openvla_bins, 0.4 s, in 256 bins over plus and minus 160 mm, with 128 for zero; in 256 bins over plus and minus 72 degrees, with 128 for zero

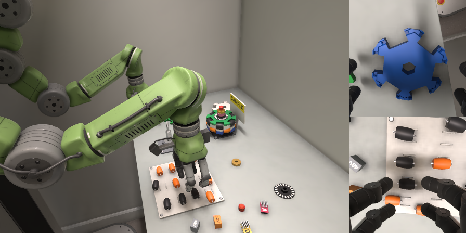R 43 159 584, 10 86 51, -33 -45 83, 32, tips 18 -24 146, 18 24 146, -18 24 146, -18 -24 146. L -134 -5 962, 11 85 51, -99 6 11, 121, tips 18 69 146, 18 -68 147, -18 -68 147, -18 69 147. Base. Camera 513, -10 -85 -51

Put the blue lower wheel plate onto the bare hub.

128 128 128 128 128 128 66 128 128 128 128 128 128 128 128 128 128 128 128 127 133 126 129 136 133 246 128 128 128 128 128 128 128 128 128 128 128 128 128 128 128
